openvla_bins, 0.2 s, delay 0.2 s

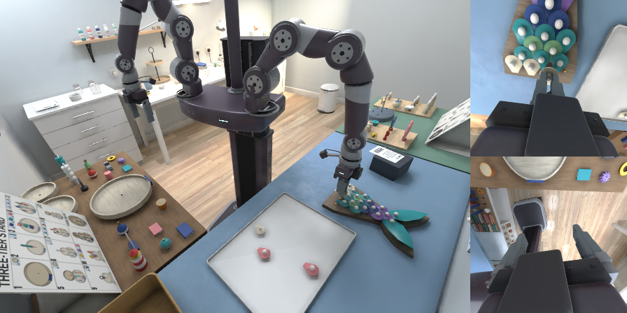R -402 -173 965, 8 81 58, -83 -27 49, 94. L 407 123 841, 8 81 58, -72 45 -53, 12. Base. Camera 1489, -8 -81 -58

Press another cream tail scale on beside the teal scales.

128 128 128 128 128 128 255 128 132 131 128 128 128 0 128 128 128
